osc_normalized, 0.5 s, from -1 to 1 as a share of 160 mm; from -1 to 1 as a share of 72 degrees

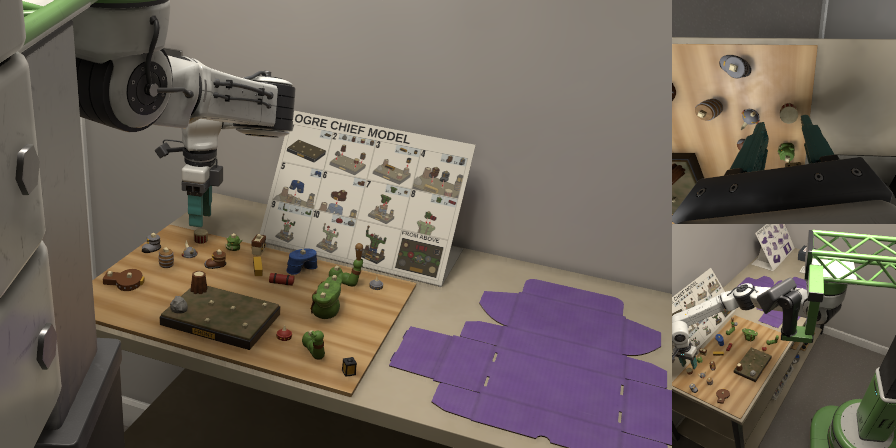R 914 -13 914, -1 0 -100, 99 -17 -1, 47. Base. Camera -626 -253 1651, 90 -3 -43, 0 -100 7

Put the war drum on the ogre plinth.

[0.031, 0.003, -0.087, -0.001, 0.001, -0.003, 0.00, 0.000, 0.000, 0.000]
